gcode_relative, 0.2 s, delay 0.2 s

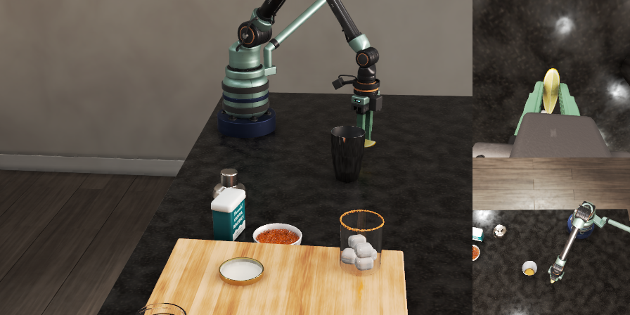R 386 107 43, 0 0 -100, 25 -97 0, 22. Camera 1680 -1213 781, -76 53 -39, 58 81 -3

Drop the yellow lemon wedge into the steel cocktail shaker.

G91 G1 X9.5 Y-17.5 Z36.1 A0.0 B0.0 C0.0 S21.4
